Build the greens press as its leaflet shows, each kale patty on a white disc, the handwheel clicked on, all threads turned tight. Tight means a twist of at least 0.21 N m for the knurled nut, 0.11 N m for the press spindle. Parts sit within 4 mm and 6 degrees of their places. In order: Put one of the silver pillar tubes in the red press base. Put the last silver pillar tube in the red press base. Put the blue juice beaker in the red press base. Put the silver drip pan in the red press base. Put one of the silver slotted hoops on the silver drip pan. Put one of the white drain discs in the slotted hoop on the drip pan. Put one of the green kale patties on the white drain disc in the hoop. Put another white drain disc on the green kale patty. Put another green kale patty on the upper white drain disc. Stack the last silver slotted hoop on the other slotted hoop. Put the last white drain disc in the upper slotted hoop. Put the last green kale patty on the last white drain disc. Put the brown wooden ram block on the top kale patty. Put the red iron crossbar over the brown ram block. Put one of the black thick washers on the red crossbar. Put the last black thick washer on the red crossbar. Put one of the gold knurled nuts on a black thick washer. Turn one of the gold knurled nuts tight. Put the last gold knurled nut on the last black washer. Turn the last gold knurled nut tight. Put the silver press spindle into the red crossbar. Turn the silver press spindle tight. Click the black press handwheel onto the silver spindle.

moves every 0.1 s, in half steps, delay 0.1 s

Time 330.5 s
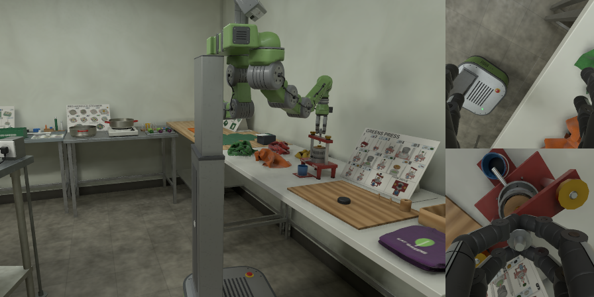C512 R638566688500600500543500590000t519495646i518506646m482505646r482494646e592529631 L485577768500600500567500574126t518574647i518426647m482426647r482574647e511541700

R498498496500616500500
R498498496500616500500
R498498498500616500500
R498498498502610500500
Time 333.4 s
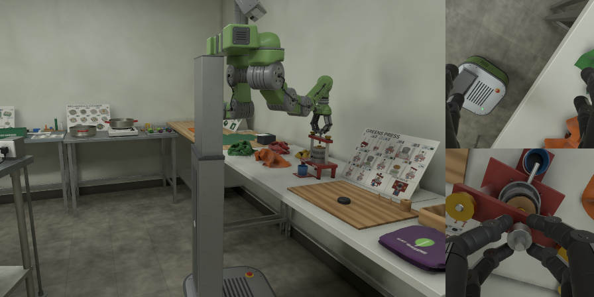C512 R638566688499600500424499565013t518485647i518515646m482515646r482485647e592528631 L485577768500600500567500574126t518574647i518426647m482426647r482574647e511541700

R498498496500384500500
R498498496500384500500
R498500496500384500500e500494498
R498500496500382500500
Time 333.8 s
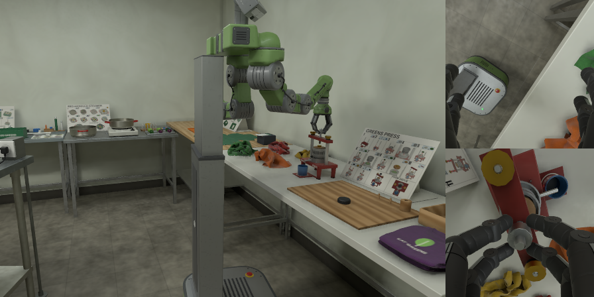C512 R638566688500600500401500488013t518485647i518515646m482515646r482485647e592525630 L485577768500600500567500574126t518574647i518426647m482426647r482574647e511541700

R498498498502382500500
R498496498502384500500
R498498496500384500500
R498498496500384498500
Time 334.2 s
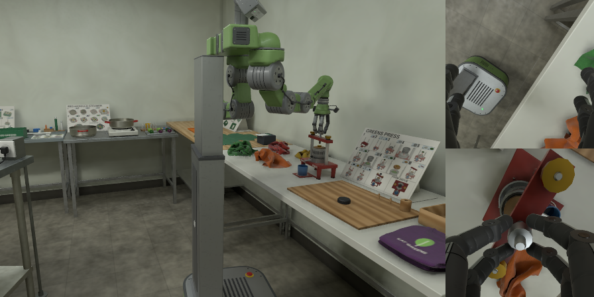C512 R638566689500600500442500419013t518485647i518515646m482515646r482485647e591523630 L485577768500600500567500574126t518574647i518426647m482426647r482574647e511541700

R498498496502384500500
R498498496500384500500
R498498496500382500500
R498498498500384500500
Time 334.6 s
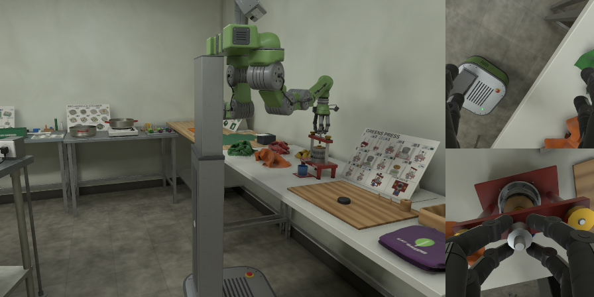C512 R638566688500600500521500402013t518485647i518515646m482515646r482485647e591520629 L485577768500600500567500574126t518574647i518426647m482426647r482574647e511541700

R500498498502384500500
R498498498502384500500e498486496
R498498496500384500500
R498498496500390500500
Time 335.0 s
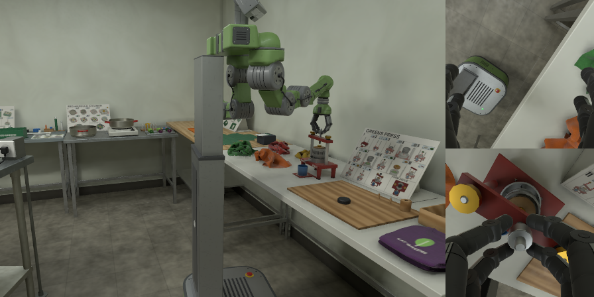C512 R638566689500600500586500449013t518485647i518515646m482515646r482485647e590516629 L485577768500600500567500574126t518574647i518426647m482426647r482574647e511541700

R500498496500430500500
R498498496502472500500
hold
hold
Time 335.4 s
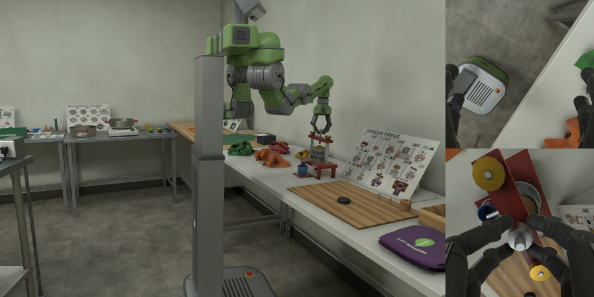C512 R638566689500600501599500489013t518485647i518515646m482515646r482485647e590514628 L485577768500600500567500574126t518574647i518426647m482426647r482574647e511541700

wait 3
R500500496
hold
hold
R498498496
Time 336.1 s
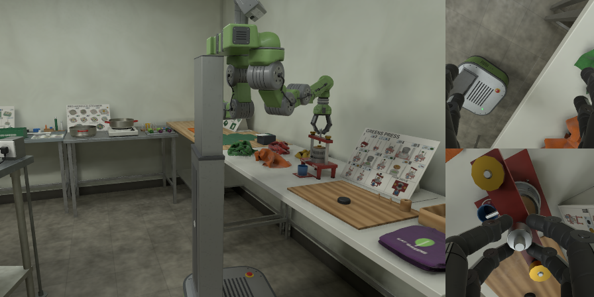C512 R638567688500600501599500489013t518485647i518515646m482515646r482485647e590514628 L485577768500600500567500574126t518574647i518426647m482426647r482574647e511541700

hold
R498498496500502500500t500505500i500496500m500495500r500505500
R498498496500506500500
R498498496500508500500t500505500i500496500m500495500r500505500
R498498498500510500500t501500500i500495500m500495500r500505500
R498498498500532500500t500499500i500500501m500495500r500505500
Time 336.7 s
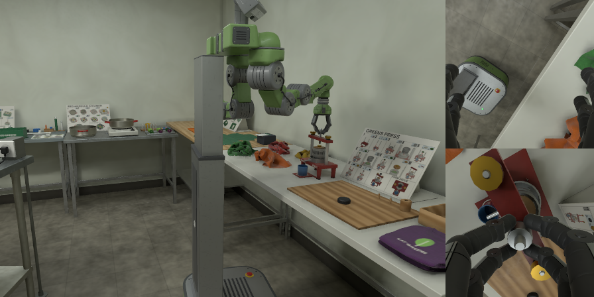C512 R638566688500600500599500486007t518489647i518512647m482511647r482489647e590514628 L485577768500600500567500574126t518574647i518426647m482426647r482574647e511541700

R498498496500572500500i500501500m500495500r500505500
R498500496500604500500t500504499i500496498m500496498r500504498
R498500498500616500500t500510497i500488495m500489495r500510495
R498498498500618500500t500515494i500481492m500483491r500516491
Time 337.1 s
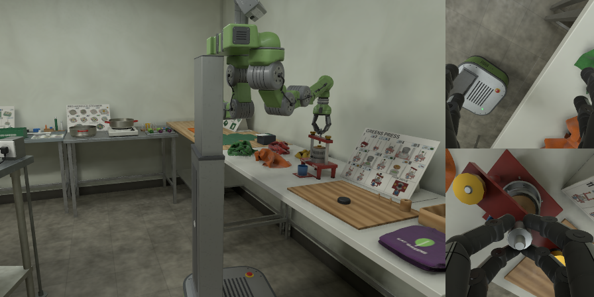C512 R638567688500600500583500445007t519488647i518511647m482508647r482494647e590517628 L485577768500600500567500574126t518574647i518426647m482426647r482574647e511541700

R498498498500616500500t500514493i500480490m500481489r500518490
R498498496500616500500t499513494m500481490
R498496498500616500500
R498496498500618500500i500483492r500518491
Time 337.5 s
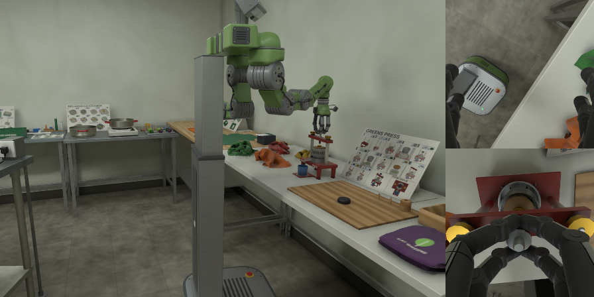C512 R638567688500600500515500401000t519494645i518506645m482506646r482495645e591521629 L485577768500600500567500574126t518574647i518426647m482426647r482574647e511541700

R498496498500616500500
R498496498500616500500
R498498496500616500500
R498498496500618500500
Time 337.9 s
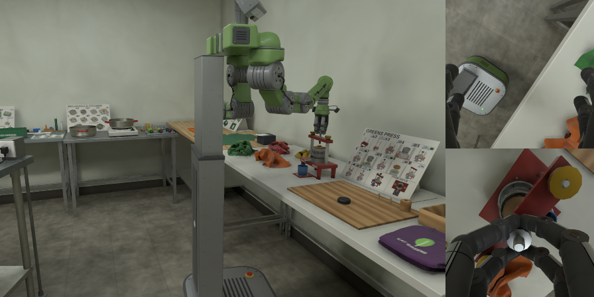C512 R638567688500600500437500422000t519495645i518506645m482506646r482495646e591524630 L485577768500600500567500574126t518574647i518426647m482426647r482574647e511541700

R500496496500616500500
R500496496500616500500
R500498496500618500500
R498498496500618500500
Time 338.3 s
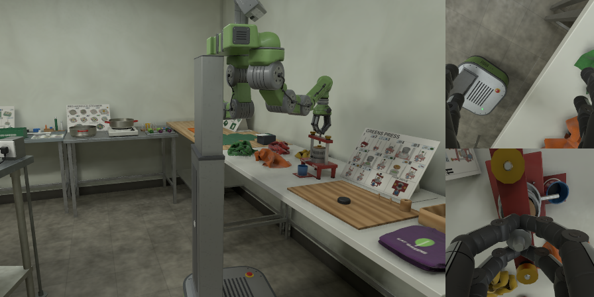C512 R638567689500600500400500494000t519495646i518506645m482506646r482495646e591527630 L485577768500600500567500574126t518574647i518426647m482426647r482574647e511541700

R497498494500616500500
R497496494500616500500
R497498494500616500500
R497498494500616500500
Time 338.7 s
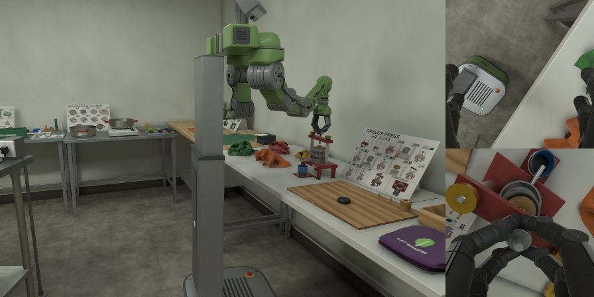C512 R638567689500600500428500569000t519495645i518506645m482506646r482495646e592529631 L485577768500600500567500574126t518574647i518426647m482426647r482574647e511541700

R497496494502618500500
R497496494502618500500
R497496494500616502500
R495498495500616502500
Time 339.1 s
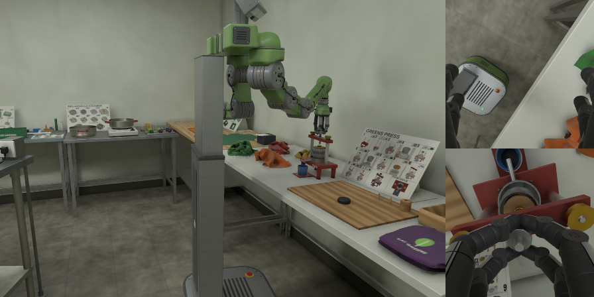C512 R638567689501600501503499600000t519495645i518506646m482506646r482495646e592530631 L485577768500600500567500574126t518574647i518426647m482426647r482574647e511541700

R496498497500616500500
R496496497500618500500
R495498495500616500500
R496498497500616500500
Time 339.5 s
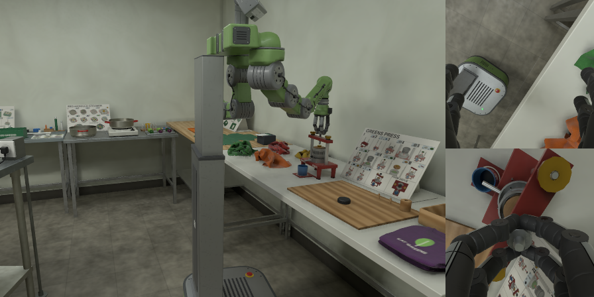C512 R638567688500600500576500565000t519495645i518506646m482506646r482495646e592530631 L485577768500600500567500574126t518574647i518426647m482426647r482574647e511541700

R496496497500616500500
R496496497500592500500
R496496497500548500500
R496496497
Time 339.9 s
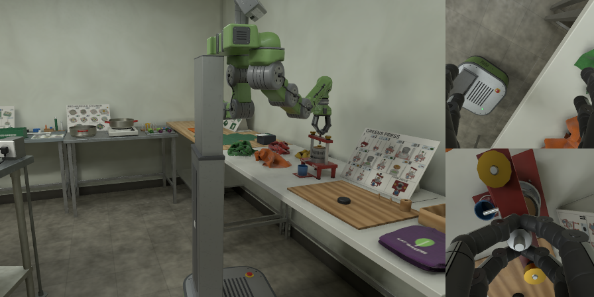C512 R638567688500600500600500494000t519495645i518506646m482506646r482495646e592530631 L485577768500600500567500574126t518574647i518426647m482426647r482574647e511541700

Rt499510495i500484492m500483491r500516492
Rt499511494i500482491m500481490r500518490
R496496497502498500500t499509495i500484492m500483492r500516492
R496496497502494500500t499502498i500494496m500493496r500506496
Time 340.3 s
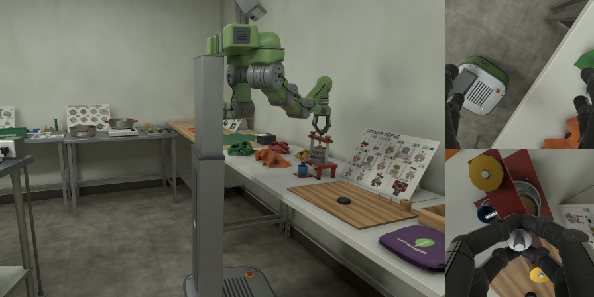C512 R638567688500600500599500488000t519495645i518506646m482506646r482495646e592530631 L485577768500600500567500574126t518574647i518426647m482426647r482574647e511541700

R496496497500490500500t499494501i500504500m500504500r500494500
R496496497500490500500t499491501i500508501m500508501r500490501
R496496497500468500500t499490502i500509502m500508501r500489502
R498498496500426500500t499492501i500508501m500507501r500491501
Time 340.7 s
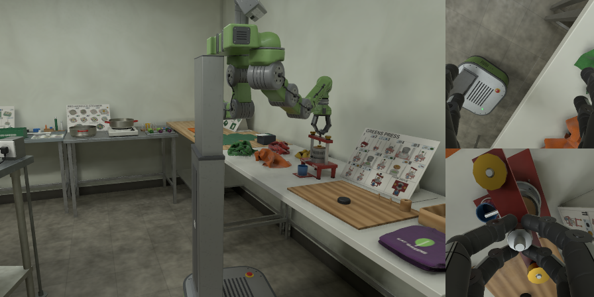C512 R638567688500600500600500495007t518488646i518511646m482511646r482489646e592530631 L485577768500600500567500574126t518574647i518426647m482426647r482574647e511541700

R498500496500396500500t500498500i500504500r500496500
R500498496500384500500i500501500m500501500r500500499
R500498496500384500500i500499500r500502500
R498498496500384500500t500501500
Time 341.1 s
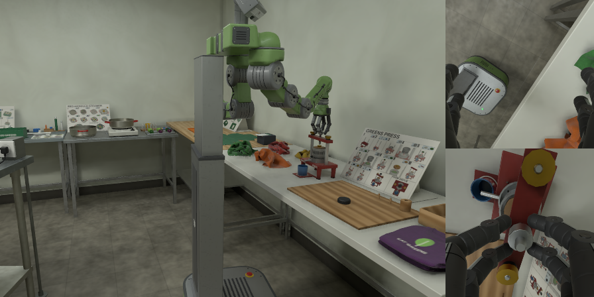C512 R638567688500600500578500562016t518484647i518516647m482515647r482484646e592530631 L485577768500600500567500574126t518574647i518426647m482426647r482574647e511541700

R498500496500382500500
R498496496502382500500i500499500
R498498496502384500500
R498498496500384498500
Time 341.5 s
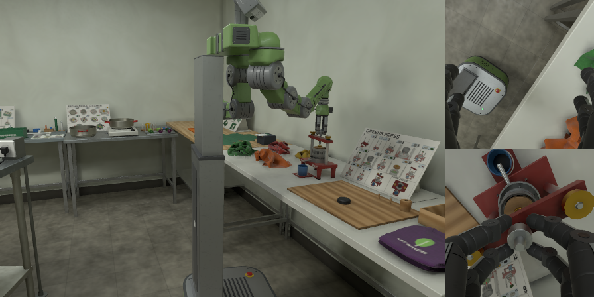C512 R638567688500600501507499600014t518485647i518515647m482515647r482485647e592529631 L485577768500600500567500574126t518574647i518426647m482426647r482574647e511541700

R498498496500384498500
R498498496500384500500
R498498496500382500500e502498502 Le500498502
R498498496500384500500
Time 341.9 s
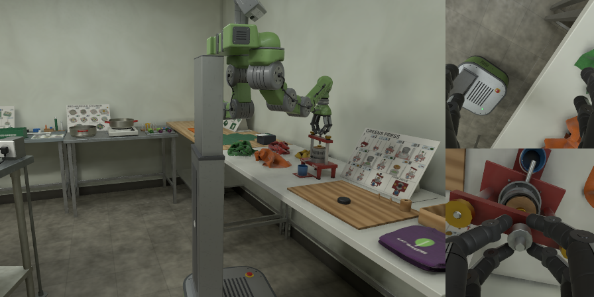C512 R638567688500600500431500572014t518485647i518515647m482515647r482485647e592528630 L485577768500600500567500574126t518574647i518426647m482426647r482574647e511541700

R498498498500384500500
R498496498500384500500
R498498496500382498500
R498498496502382498500
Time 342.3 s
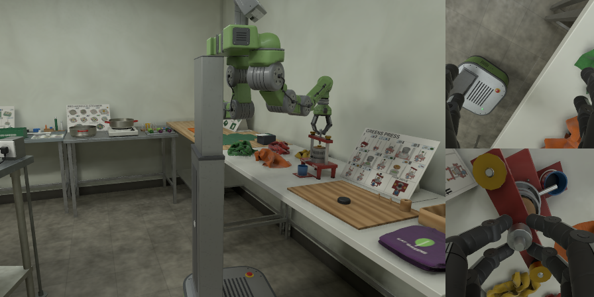C512 R638567688499600500400499498014t518485647i518515647m482515647r482485647e592527630 L485577768500600500567500574126t518574647i518426647m482426647r482574647e511541700

R498498496502384500500
R498498496500384500500
R498498496500384500500e498490502 Le500498502
R498498498500384500500
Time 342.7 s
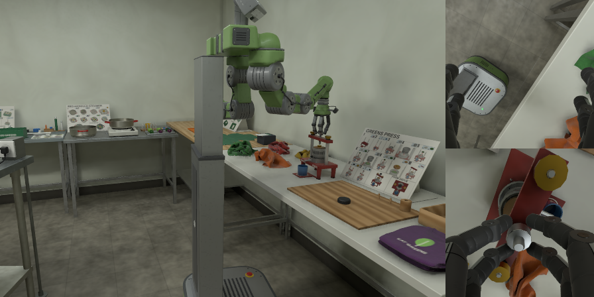C512 R638567688500600500434500425014t518485647i518515647m482515647r482485647e591525630 L485577768500600500567500574126t518574647i518426647m482426647r482574647e511541700

R498498498500384500500
R498498496502382498500
R498498496502382498500
R498498496500382500500
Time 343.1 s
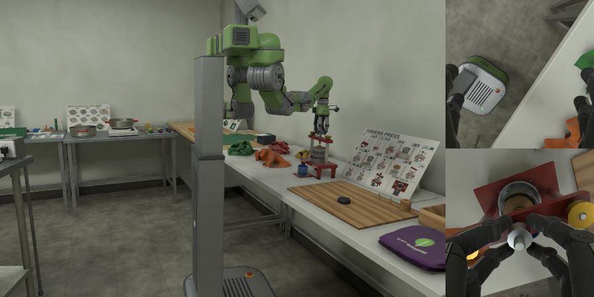C512 R638567688500600500511500401014t518485647i518515647m482515647r482485647e591522629 L485577768500600500567500574126t518574647i518426647m482426647r482574647e511541700

R498498496500384500500
R498498498500384500500
R500498496500384500500
R498498498500384500500
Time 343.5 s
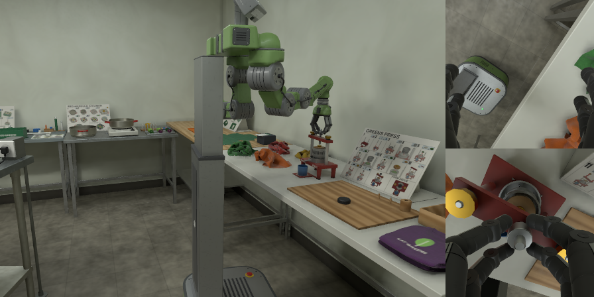C512 R638567688500600500581500441014t518485647i518515647m482515647r482485647e590518629 L485577768500600500567500574126t518574647i518426647m482426647r482574647e511541700

R498498496502408500500
R498498496502452500500
hold
hold
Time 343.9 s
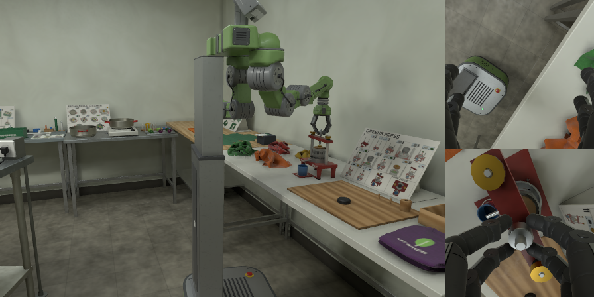C512 R638567688500600500599500490014t518485647i518515647m482515647r482485647e590515628 L485577768500600500567500574126t518574647i518426647m482426647r482574647e511541700

hold
R500498498500506500500t500505500i500495500m500494500r500505500
R498498498500508500500
R498498498500510500500t500505500i500495500r500505500
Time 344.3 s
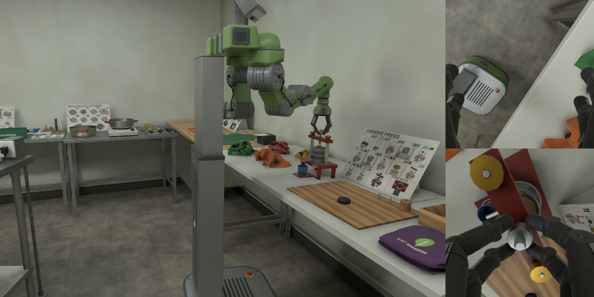C512 R638567688500600500599500487010t518487647i518513647m482513647r482487647e590515628 L485577768500600500567500574126t518574647i518426647m482426647r482574647e511541700

R498498498500516500500t500505500i500495500m500494500r500505500
R498498496500552500500t500501500i500500499m500497500r500505500
R498500496500590500500t500503499i500496498m500495498r500504498
R498500496500612500500t500509496i500487495m500486494r500512495
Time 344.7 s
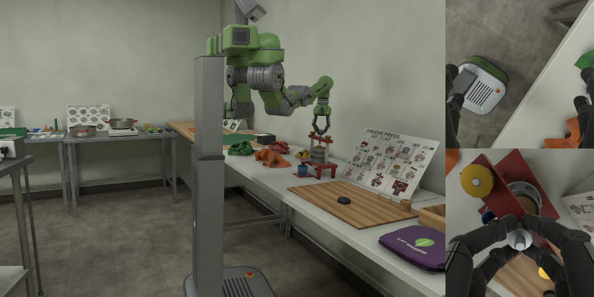C512 R638567688500600500593500462003t518490647i518510647m482509648r482492647e590516628 L485577768500600500567500574126t518574647i518426647m482426647r482574647e511541700

R498498496500618500500t500514493i500480491m500480489r500518490
R498498496500618500500t500515493i500480490m500479489r500519490
R498498496500616500500i500482491m500481490
R498498498500616500500
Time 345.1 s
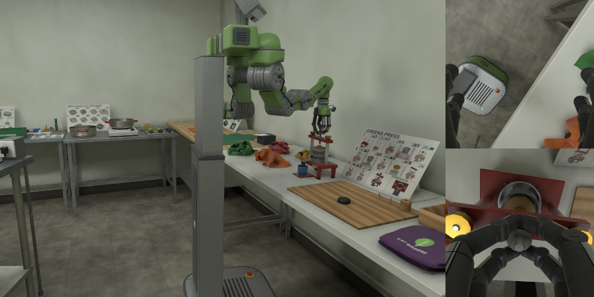C512 R638567688500600500535500406000t519494646i518506645m482506646r482494646e591520629 L485577768500600500567500574126t518574647i518426647m482426647r482574647e511541700

R498496498500618500500t499512494
R498496496500618500500
R498498498500618500500
R498498498500616500500
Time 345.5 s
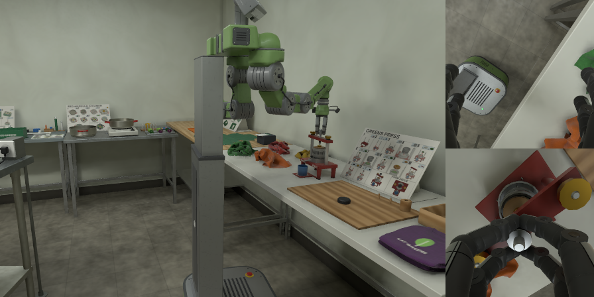C512 R638568688500600500454500411000t519494646i518506645m482506646r482494646e591524629 L485577768500600500567500574126t518574647i518426647m482426647r482574647e511541700

R498496496500616500500
R498498496500618500500
R498498496500618500500
R498496496500616500500
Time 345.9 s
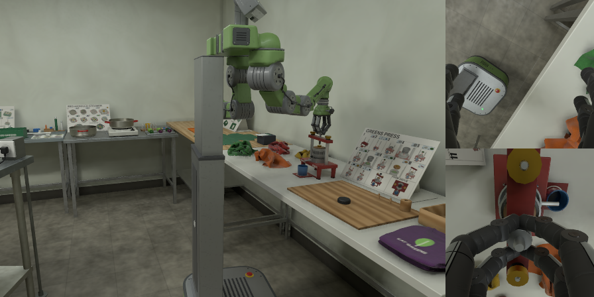C512 R638568688500600500403500474000t519494646i518506645m482506646r482494646e591527630 L485577768500600500567500574126t518574647i518426647m482426647r482574647e511541700

R498498496500616500500
R498498496500616500500
R498496496500616500500
R498498496500618502500
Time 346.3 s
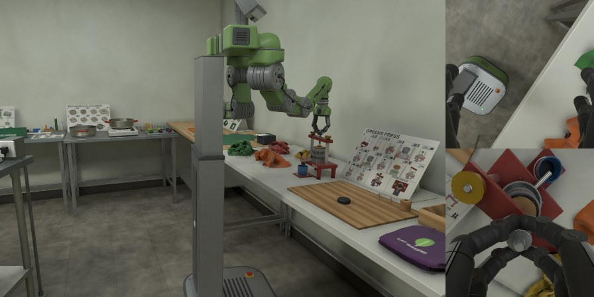C512 R638568689500600500415500553000t519494646i518506645m482506646r482495646e592529631 L485577768500600500567500574126t518574647i518426647m482426647r482574647e511541700

R498498496502618500500
R498496496502616500500
R498496496500616500500
R498496496500618500500
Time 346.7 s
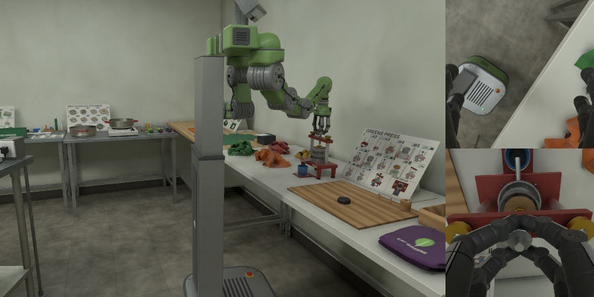C512 R638568689500600501482499598000t519494646i518506645m482506646r482495646e592530631 L485577768500600500567500574126t518574647i518426647m482426647r482574647e511541700

R498496496500616500500
R498496496500616500500
R498498496500618500500
R498498496502618500500
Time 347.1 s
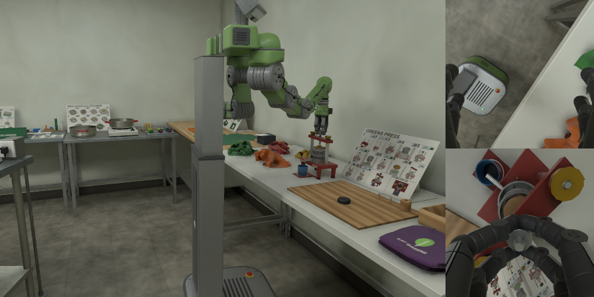C512 R638568689500600500561500580000t519494646i518506645m482506646r482495646e592530631 L485577768500600500567500574126t518574647i518426647m482426647r482574647e511541700

R498496496502618500500
R498496496500616500500
R498498496500608500500
R496496497500570500500
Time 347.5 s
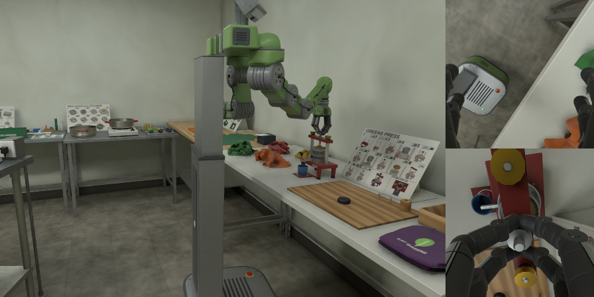C512 R638568688500600500600500509000t519494646i518506645m482506646r482494646e592531631 L485577768500600500567500574126t518574647i518426647m482426647r482574647e511541700

R496496497500530500500
hold
hold
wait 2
R498496496500494500500t500510495i500485492m500484491r500515492
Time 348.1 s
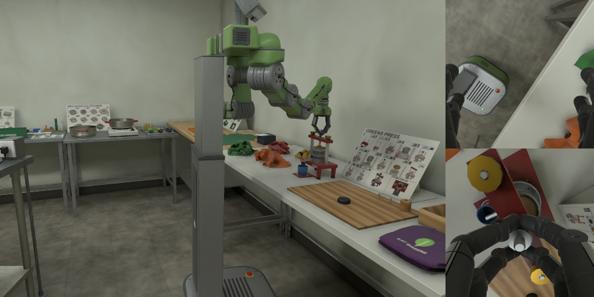C512 R638568688500600500599500487000t519494646i518506645m482506646r482495646e592531631 L485577768500600500567500574126t518574647i518426647m482426647r482574647e511541700

R498496496500492500500t500502498i500494497m500494496r500506497
R498496496500490500500t499494500i500505500m500505500r500495500
R498496496502484500500t499491501i500509501m500509501r500491501
R498496496502448500500t499491501i500510501m500510501r500490501
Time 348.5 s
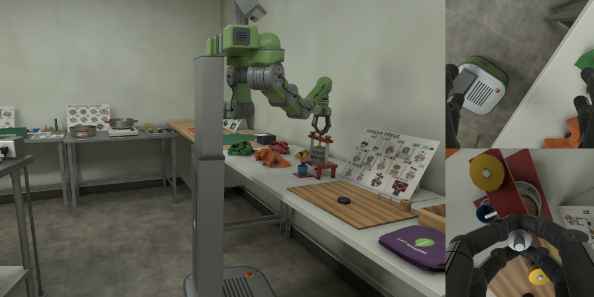C512 R638568688500600500600500492000t519493645i518507645m482507646r482494646e592531631 L485577768500600500567500574126t518574647i518426647m482426647r482574647e511541700

R498498496500412500500t500493501i500509501m500509501r500491501
R498500496500392498500t500498501i500503501m500503501r500496501
R498498496500388498500r500499500
R498498496500386500500t500502500i500498500m500498500r500501500
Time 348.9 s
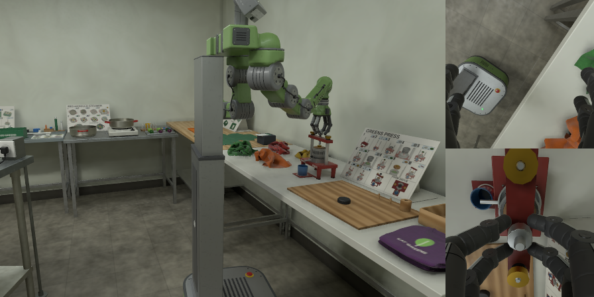C512 R638568688500600501590500543017t518484647i518516646m482516647r482484647e592531631 L484577768500600500567500574126t518574647i518426647m482426647r482574647e511541700

R498498496500386500500r500502500
R498498496500388500500
R498498496500388500500
R498498496500386500500
